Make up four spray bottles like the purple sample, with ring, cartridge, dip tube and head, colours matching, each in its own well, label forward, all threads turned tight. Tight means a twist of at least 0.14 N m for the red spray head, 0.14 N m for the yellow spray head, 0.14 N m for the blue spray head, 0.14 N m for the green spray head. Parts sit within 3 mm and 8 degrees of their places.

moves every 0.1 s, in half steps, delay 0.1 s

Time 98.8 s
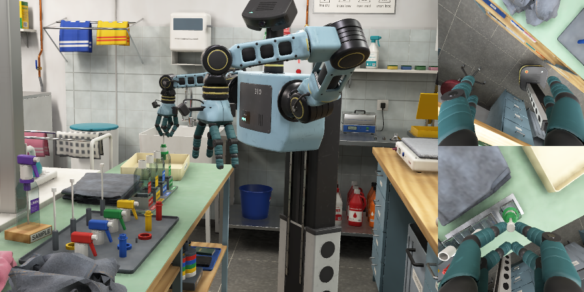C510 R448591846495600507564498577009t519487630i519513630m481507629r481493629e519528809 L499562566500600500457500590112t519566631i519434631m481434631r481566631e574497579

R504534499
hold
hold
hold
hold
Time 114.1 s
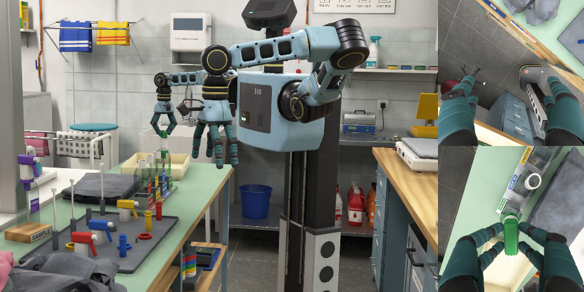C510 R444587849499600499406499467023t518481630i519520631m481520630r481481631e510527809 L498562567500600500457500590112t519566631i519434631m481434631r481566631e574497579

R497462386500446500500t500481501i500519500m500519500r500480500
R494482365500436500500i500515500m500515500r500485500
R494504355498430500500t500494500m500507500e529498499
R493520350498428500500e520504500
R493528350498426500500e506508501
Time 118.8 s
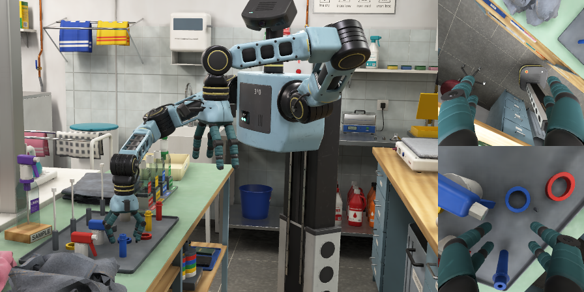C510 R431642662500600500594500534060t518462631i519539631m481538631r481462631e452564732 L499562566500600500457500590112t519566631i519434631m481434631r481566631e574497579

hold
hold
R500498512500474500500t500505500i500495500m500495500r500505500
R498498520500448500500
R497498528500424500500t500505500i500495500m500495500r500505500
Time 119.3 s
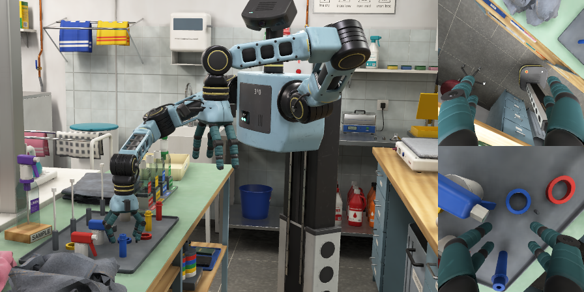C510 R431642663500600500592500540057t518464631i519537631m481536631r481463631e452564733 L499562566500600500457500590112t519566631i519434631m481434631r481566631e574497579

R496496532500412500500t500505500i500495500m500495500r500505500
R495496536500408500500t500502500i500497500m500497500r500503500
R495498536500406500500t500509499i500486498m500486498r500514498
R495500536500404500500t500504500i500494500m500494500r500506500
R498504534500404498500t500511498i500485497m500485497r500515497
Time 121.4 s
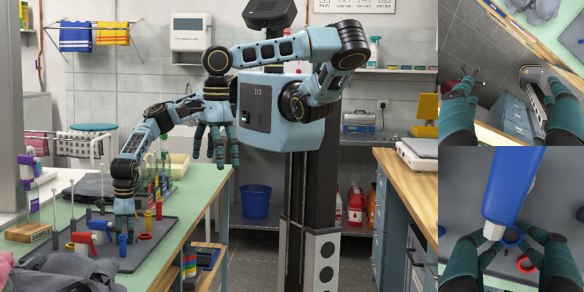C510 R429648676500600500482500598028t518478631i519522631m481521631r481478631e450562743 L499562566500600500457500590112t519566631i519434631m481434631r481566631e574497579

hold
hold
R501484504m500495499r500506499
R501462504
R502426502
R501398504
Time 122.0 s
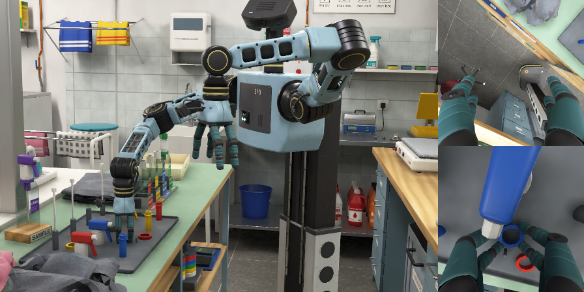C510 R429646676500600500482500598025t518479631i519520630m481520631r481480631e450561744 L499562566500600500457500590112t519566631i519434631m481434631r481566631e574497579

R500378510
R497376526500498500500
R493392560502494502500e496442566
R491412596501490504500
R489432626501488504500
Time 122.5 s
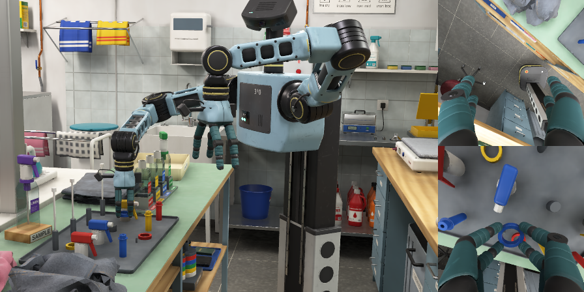C510 R429625679499600499481500598025t518479631i519521630m481520631r481480631e448551752 L499562566500600500457500590112t519566631i519434631m481434631r481566631e574497579

R489444640501486504500
R491450647501486504500
R493452649503486505500
R495454650503486505500
R497454648503486507500
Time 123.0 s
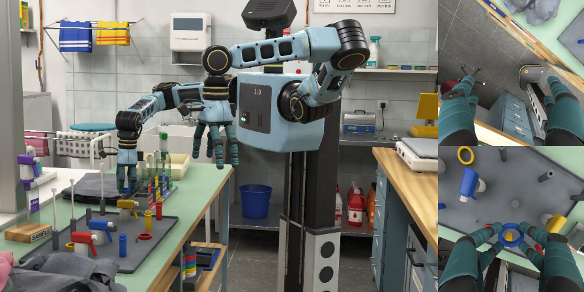C510 R426613705495600499472499596025t518479631i519521630m481520631r481480631e455543776 L499562566500600500457500590112t519566631i519434631m481434631r481566631e574497579

R501454649501484506500
R503454649501484506500
R507454650501484506500
R509454650501486506500
R513456651501486506500
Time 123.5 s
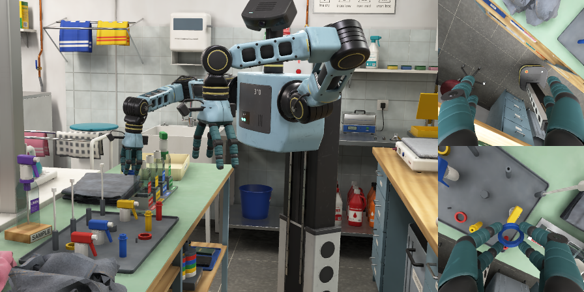C510 R426605734490600499462498593025t518479631i519521630m481520631r481480631e475538797 L499562566500600500457500590112t519566631i519434631m481434631r481566631e574497579

R515460651501486506500
R517470650501484506500e618490542
R521480652501484506500e615494529
R523490651501484506500e614498523
R527496651501486506500e607500514
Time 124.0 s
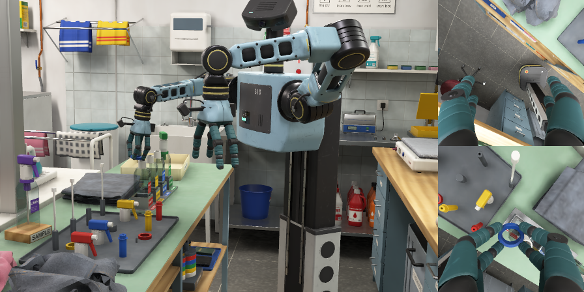C510 R428597764486599497453496588025t518479631i519521630m481520631r481480631e499535808 L499562566500600500457500590112t519566631i519434631m481434631r481566631e574497579

R531498652501486506500
R533500652501486506500
R535498651499484506500
R538498649499484506500e564504495
R540498648499484508500e556510494
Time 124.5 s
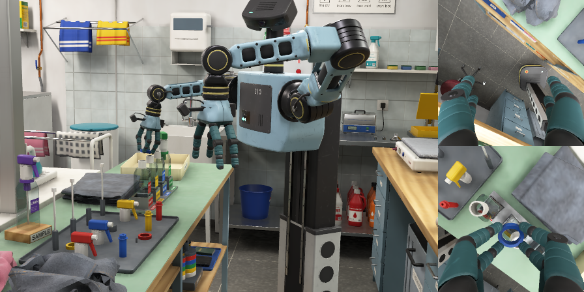C510 R433597794482598495445494583025t518479631i519521630m481520631r481480631e518534810 L499562566500600500457500590112t519566631i519434631m481434631r481566631e574497579

R543500642499486508500e546512494
R539500621501488506500e531512496
R531500595501492504500
R521498561502494502500
R514498535
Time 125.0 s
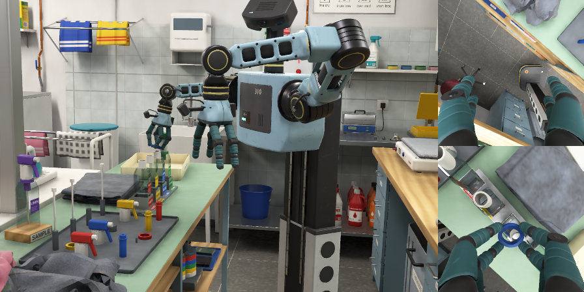C510 R440597820478597491437493577025t518479631i519521630m481520631r481480631e527536809 L499562566500600500457500590112t519566631i519434631m481434631r481566631e574497579

hold
hold
hold
hold
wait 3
R503498496
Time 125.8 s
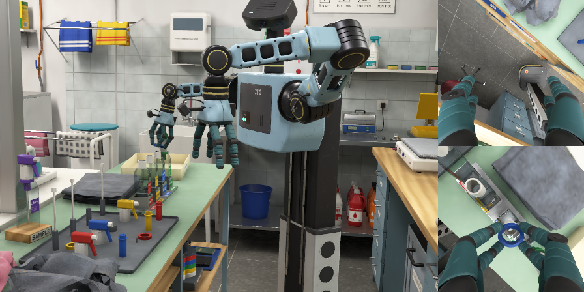C510 R442597825478597492436492577025t518479631i519521630m481520631r481480631e527536809 L499562566500600500457500590112t519566631i519434631m481434631r481566631e574497579

hold
hold
hold
R504512499502500502500
R504522499
R504524499
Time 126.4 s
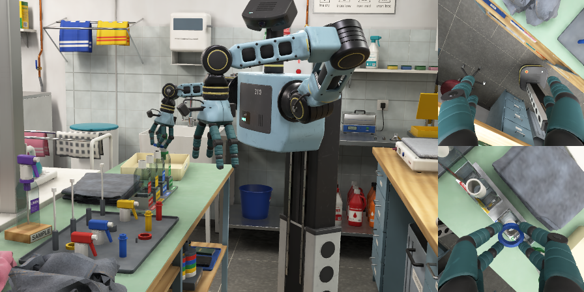C510 R442597824478597492436492577025t518479631i519521630m481520631r481480631e528536809 L499562566500600500457500590112t519566631i519434631m481434631r481566631e574497579

R502520500502504500500
R494512497500514498500
R489506496497526493500
R487504494499534482500
R489504494503538472500
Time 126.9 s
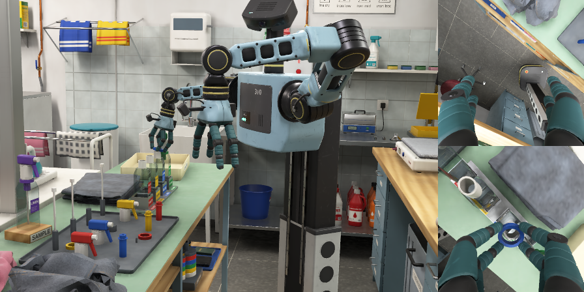C510 R441601824478597493441492580025t518479631i519521630m481520631r481480631e527536809 L499562566500600500457500590112t519566631i519434631m481434631r481566631e574497579

R492506497508540465500
R494510497510540465500t500503500m500494498r500506498e434488504
R498522498509530473500e447500502
R502534498e469502500
R504534501e482506501
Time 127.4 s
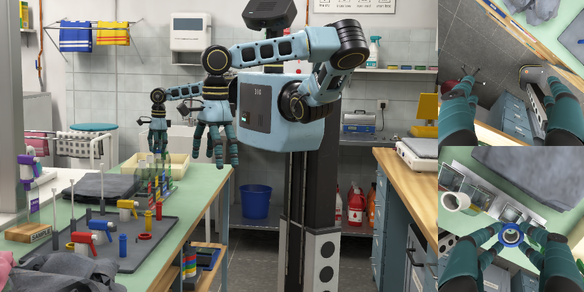C510 R440603823497600500463499593025t518479631i519521630m481520630r481480631e515533810 L499562566500600500457500590112t519566631i519434631m481434631r481566631e574497579

R504526501e490504500
hold
hold
hold
hold
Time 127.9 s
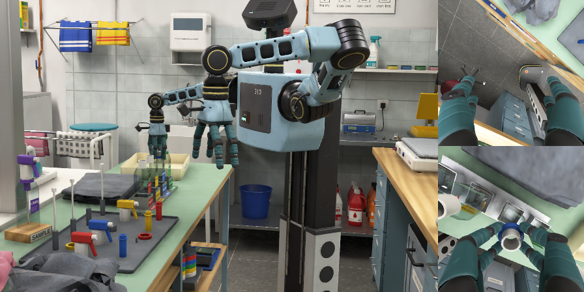C510 R440608824500600502465499594025t518479631i519521630m481520630r481480631e513534810 L499562566500600500457500590112t519566631i519434631m481434631r481566631e574497579

Rt500502499i500496499m500496499r500505498
R504494499t500501500i500499500m500499500r500502500
R504480499t500499500i500501500m500501500r500499500
R503462496t500497500i500503500m500503500r500497500
R502440476t500495500i500505500m500505500r500495500
R502428447500502500500t500487500i500513500m500513500r500487500
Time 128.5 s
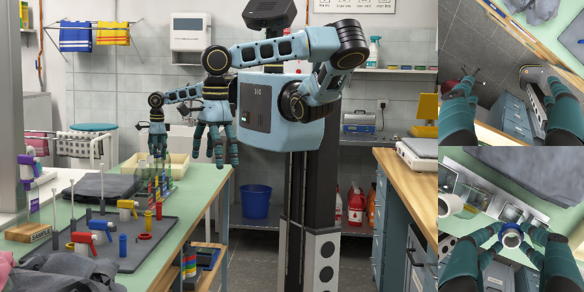C510 R440606823500600502465499594028t519478631i519522631m481522631r481478631e514534810 L499562566500600500457500590112t519566631i519434631m481434631r481566631e574497579

R502436411500506500500t500490500i500511500m500511500r500489500
R502456380500508502500i500507500m500508500r500492500e508496499
R501480360498508502500m500503500r500497500e500500500
R501496350498508502500e486502499
R502504346498508500500e471504501 Le500498500
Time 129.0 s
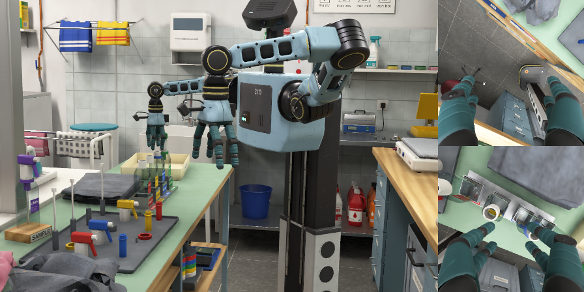C510 R440596807499600502469498595050t519467631i519533631m481533631r481467631e516532810 L499562566500600500457500590112t519566631i519434631m481434631r481566631e573497579

R502508344498508500500e459506501
R502508344498508502500e447504498
R502510344496508501500e436510496
R502510346496508501500
R502512344496508501500
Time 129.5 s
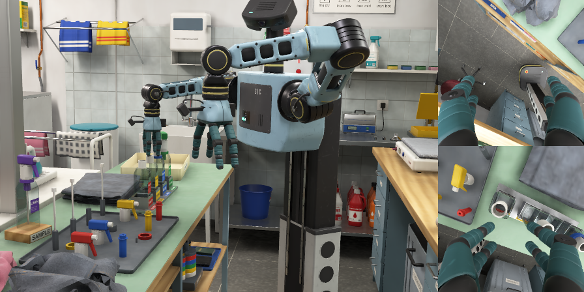C510 R439597776499600502474498597050t519466631i519533631m481533631r481467631e508533810 L499562566500600500457500590112t519566631i519434631m481434631r481566631e573497579

R502520346498508502500
R501528348498508502500
R503534348498508502500
R503536350498510502500
R503536350498510502500
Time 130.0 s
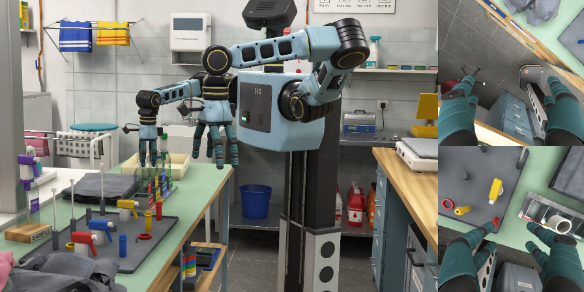C510 R439601746498600501479498598050t519466631i519533631m481533631r481467631e487535804 L499562566500600500457500590112t519566631i519434631m481434631r481566631e574497579

R503538350498508502500
R501538350498508502500
R501538350497508504500
R503538350497508504500e406532383
R503538350497508504500e416530373
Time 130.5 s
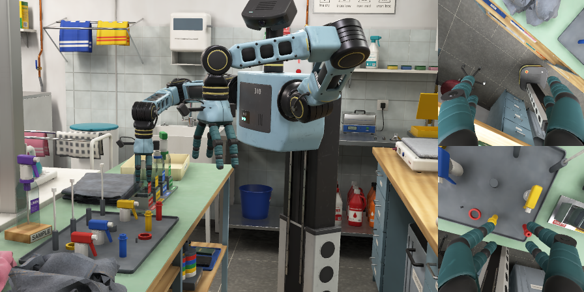C510 R438609717498600501486498599050t519466631i519533631m481533631r481467631e464542788 L499562566500600500457500590112t519566631i519434631m481434631r481566631e574497579

R503538350497508504500
R501538350497508504500
R501538350497508504500
R501538350498508502500
R501536350495508503500
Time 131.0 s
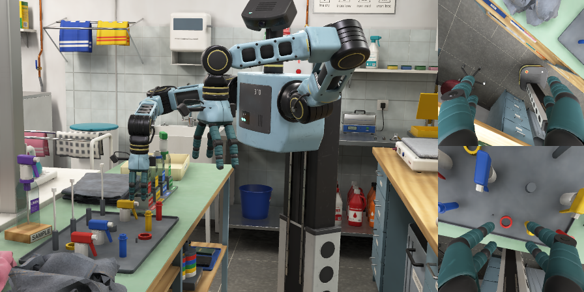C510 R438617687497600501491498600050t519466631i519533631m481533631r481467631e449548761 L499562566500600500457500590112t519566631i519434631m481434631r481566631e574497579

R501536350495508503500
R503536352495508503500
R502536358497508504500
R502530380497506504500
R501524407497506504500
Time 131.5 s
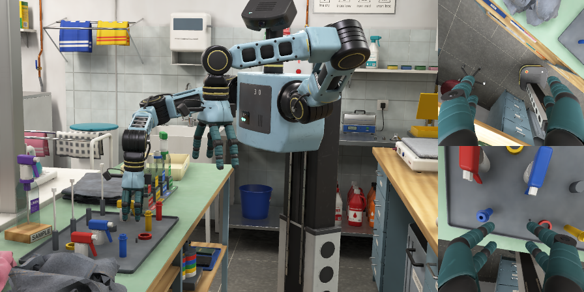C510 R438624657496600501497499600050t519466631i519533631m481533631r481467631e448554732 L499562566500600500457500590112t519566631i519434631m481434631r481566631e574497579

R501516439
R500508465
hold
hold
hold
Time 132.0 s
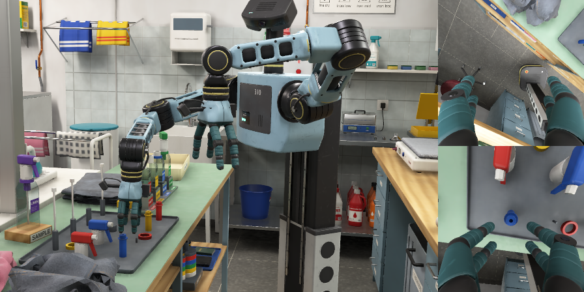C510 R438628644495600500500500600050t519466631i519533631m481533631r481467631e452556718 L499562566500600500457500590112t519566631i519434631m481434631r481566631e574497579

hold
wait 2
R501500504
R501500506
hold
hold
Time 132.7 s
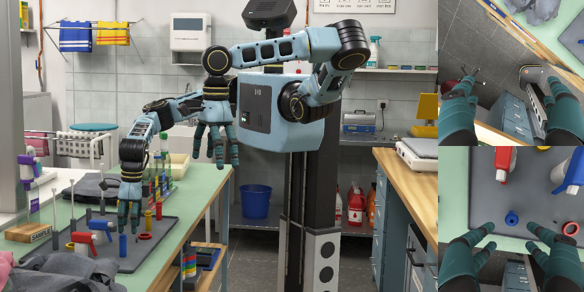C510 R438628644495600500499500600050t519466631i519533631m481533631r481467631e452556718 L499562566500600500457500590112t519566631i519434631m481434631r481566631e574497579

R501498504
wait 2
R499514504t500506500i500494500m500494500r500506500
R499528504t500512500i500488500m500488500r500512500
R502538502t500512500r500512500
R502536502t500512500i500488500m500488500r500512500
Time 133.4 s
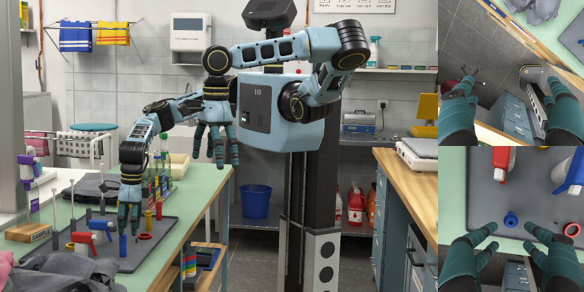C510 R438630644495600500500500600036t519474631i519526631m481526631r481473631e453557718 L499562566500600500457500590112t519566631i519434631m481434631r481566631e574497579

R504526503t500512500i500489500m500489500r500512500
Rt500503499i500498499m500497499r500503499
Rt500506498i500492498m500492498r500509497
Rt500506498i500490497m500491497r500509497
Rr500509497
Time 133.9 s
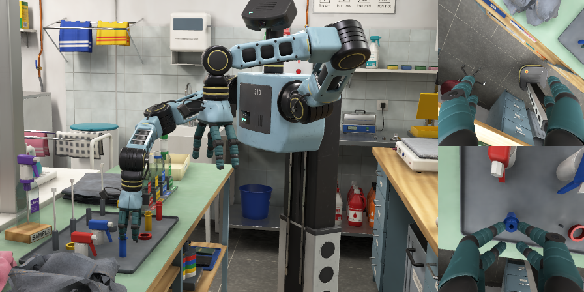C510 R438634644495600500499500600016t519485630i519517630m481515630r481486630e454559717 L499562566500600500457500590112t519566631i519434631m481434631r481566631e574497579

Rt500506498
R500496502
R500482502
R500462502
R501428504
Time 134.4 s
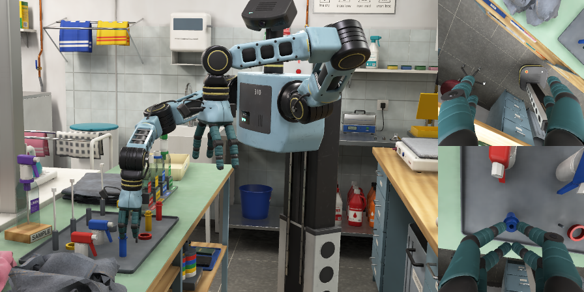C510 R438633644495600500499500600014t519486630i519516631m481508628r481493628e454559717 L499562566500600500457500590112t519566631i519434631m481434631r481566631e574497579

R502402513500502500500
R503394539502508500500
R501402573504516499500
R503422608505524497500
R502438633507530497500
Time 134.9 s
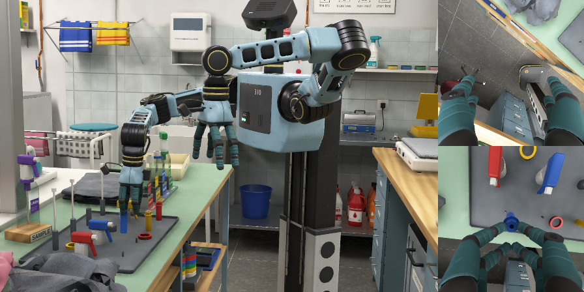C510 R438616650494600501504500600014t519486630i519516631m481508628r481493628e449552724 L499562566500600500457500590112t519566631i519434631m481434631r481566631e574497579

R504452647507534497500
R503456651509536498500
R502458653509536498500
R502460653509536498500
R504460653511536498500i500490496
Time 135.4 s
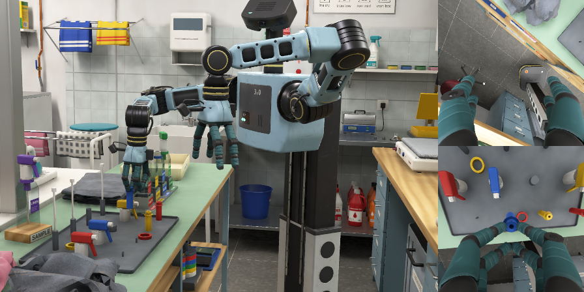C510 R438606679496600505527496596014t519486630i519516631m481508628r481493628e447547749 L499562566500600500457500590112t519566631i519434631m481434631r481566631e574497579

R505460651510536500500
R504460653510536500500e547466620
R502460653508536499500
R504460653508536499500
R505460651510536500500
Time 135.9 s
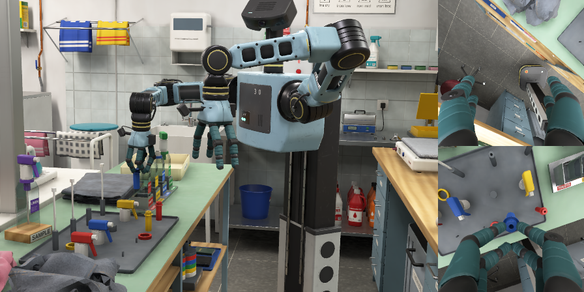C510 R438598708497599510549492587014t519485630i519516630m481508628r481493628e454541775 L499562566500600500457500590112t519566631i519434631m481434631r481566631e574497579

R505460651510536500500
R505460651510534502500
R505460651510534502500
R505460651510536502500
R504462653510536502500
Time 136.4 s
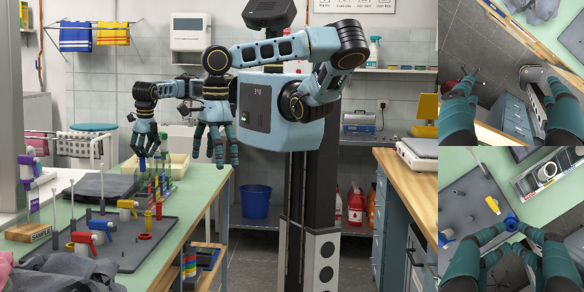C510 R439590738499599516568489572014t519485630i519516630m481508628r481493628e472537796 L499562566500600500457500590112t519566631i519434631m481434631r481566631e574497579

R504466653511536504500
R504474653511536504500
R504484655511536504500e599494536
R504492655511536504500e593496527
R506496658511536506500e588498520
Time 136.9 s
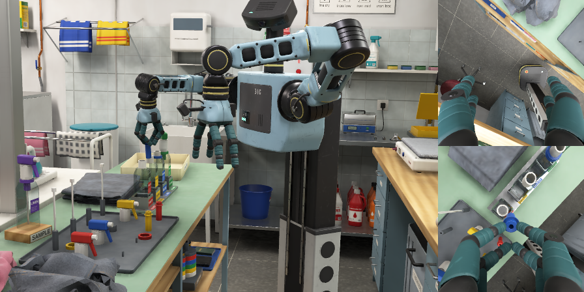C510 R439585768501598521584487553014t519485630i519516630m481508628r481493628e493534807 L499562566500600500457500590112t519566631i519434631m481434631r481566631e574497579

R506498658511536506500e579498514
R506498658511536508500
R506498656511536508500
R505498651511534508500
R504498631511528506500
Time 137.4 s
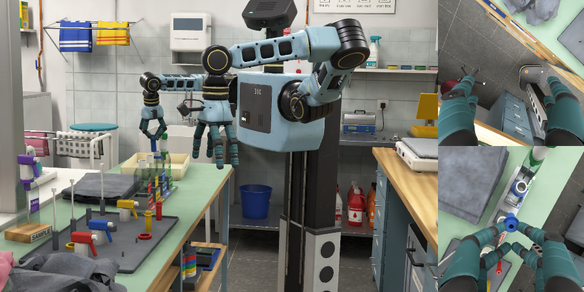C510 R440585798503596526595489530014t519485630i519516630m481508628r481493628e509533810 L499562566500600500457500590112t519566631i519434631m481434631r481566631e574497579

R506498603509522506500e522498500
R504498568508516503500e514500501
R503498539e504506501
R503498519e502502500
R502498509
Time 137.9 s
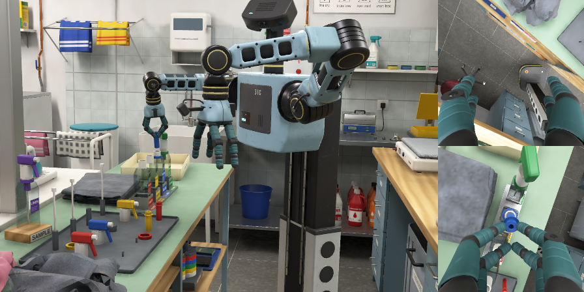C510 R440585815504595530598490517014t519485630i519516630m481508628r481493628e513533810 L499562566500600500457500590112t519566631i519434631m481434631r481566631e574497579

hold
hold
R504498501
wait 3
R504498499
Rt500505499
hold
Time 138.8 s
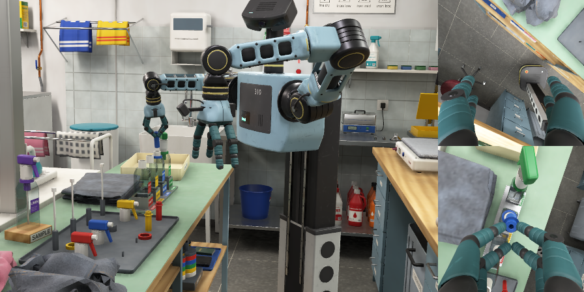C510 R440585816504595530598490517014t519485630i519516630m481508628r481493628e513533810 L499562566500600500457500590112t519566631i519434631m481434631r481566631e574497579

R504498499
hold
hold
R504512499506498503500
R504524499509498506500
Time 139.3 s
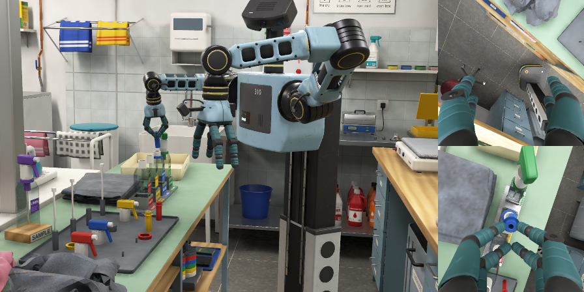C510 R440585815504595530598490517014t519485631i519515630m481508628r481493628e513533810 L499562566500600500457500590112t519566631i519434631m481434631r481566631e574497579

R504526499
R502518498
R501510494
R501506492
R501504494498500502500
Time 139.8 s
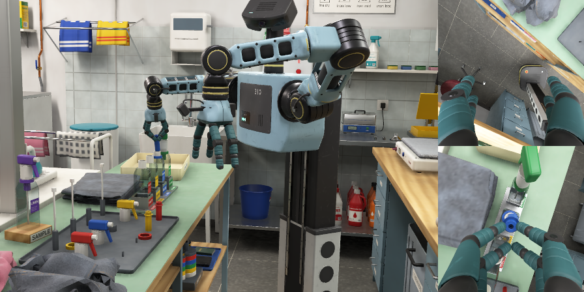C510 R440589815502594534598492517014t519485631i519515630m481508628r481493628e514532810 L499562566500600500457500590112t519566631i519434631m481434631r481566631e574497579

R502506500491500502500
R504502511481500505500
R506500521469500504500
R507504528464506508500
R505510527464512508500
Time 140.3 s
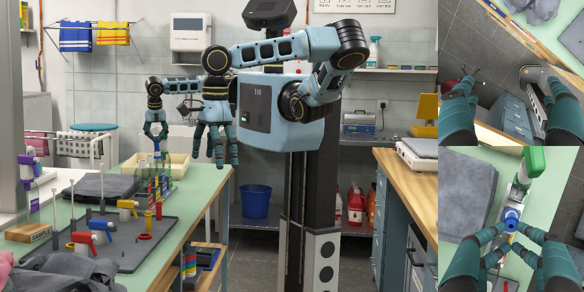C510 R440590816501596526598495517014t519485631i519515630m481508628r481493628e516533810 L499562566500600500457500590112t519566631i519434631m481434631r481566631e574497579

R501520518474524507500e506518501
R498528510485534505500
R495534503493540503500
R496538501498542500500
R496538499500534500500
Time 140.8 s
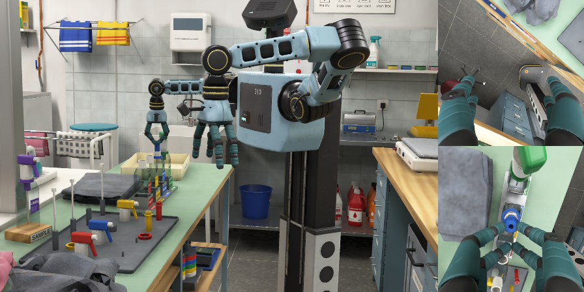C510 R440594819499600510600501502014t519485631i519515630m481508628r481493628e517536810 L499562566500600500457500590112t519566631i519434631m481434631r481566631e574497579

R500540500500526500500
R502542502500516500500t500508497i500494499
R501542504498510500500
R497528508498506500500
Rt500506498i500490497
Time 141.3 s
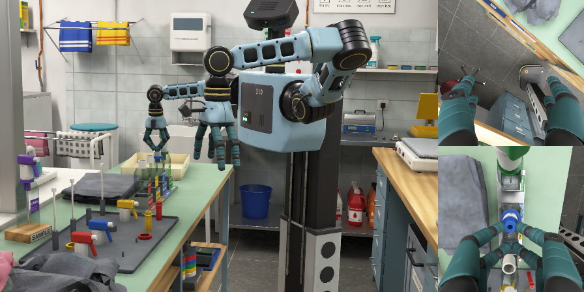C510 R440600818501599510599501484014t518484631i519515630m481508628r481493628e514536810 L499563566500600500457500590112t519566631i519434631m481434631r481566631e574497579

hold
hold
hold
hold
hold
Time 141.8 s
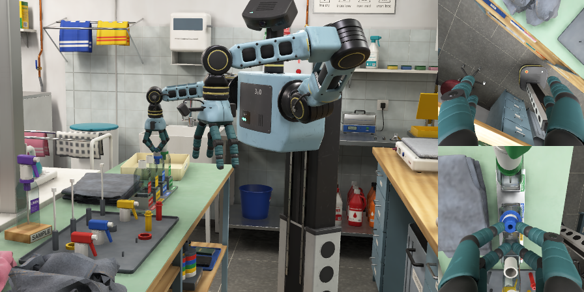C510 R439601819501599510599501483014t518484631i519514630m481508628r481493628e514536810 L499562566500600500457500590112t519566631i519434631m481434631r481566631e574497579

hold
R502498500
hold
hold
R502498500t500503499i500495498
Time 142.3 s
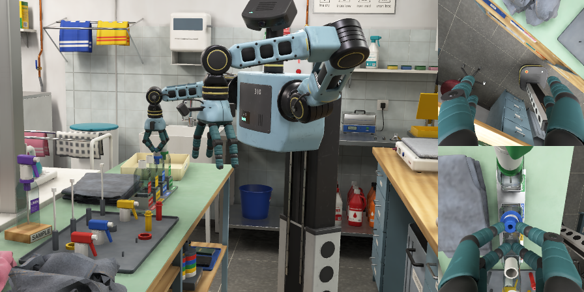C510 R439601819501600510599500483014t518484631i519514630m481508628r481493628e514536810 L499562566500600500457500590112t519566631i519434631m481434631r481566631e573497579

R500496498t500501500i500499500
R498488491500496500500t500498500i500502500m500502500r500498500
R494480477500492500500t500496500i500504500m500505500r500495500
R482478444500482500500t500489500i500511501m500514502r500486502e486502501
R470482409500474500500t500484500i500519501m500521503r500478503e472506499
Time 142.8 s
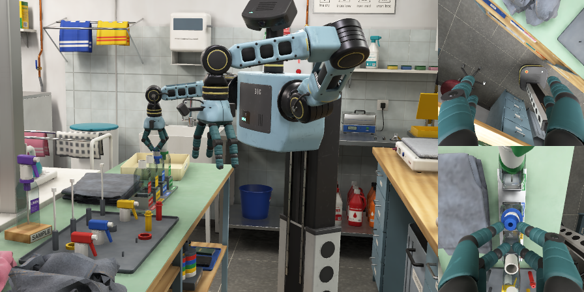C510 R438600817501599510599500486020t518481631i519517630m481511628r481490628e514535810 L499562566500600500457500590112t519566631i519434631m481434631r481566631e573497579

R461488381500466500500i500515501m500520503r500480503
R455494366500460500500r500485501
R453496357498458500500t500498500r500492501
R451496355498456500500m500504500
R451496355498456500500
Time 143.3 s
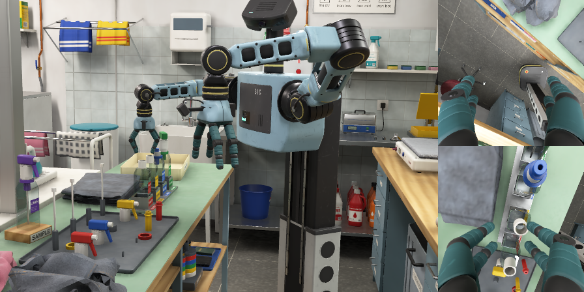C510 R429598793499599510600500510050t518466631i519533631m481532631r481468631e505536809 L499562566500600500457500590112t519566631i519434631m481434631r481566631e574497579

R453496355498456500500r500499500
R453498355498456500500
R451498355498456502500
R451496355498456502500
R451496355498458502500
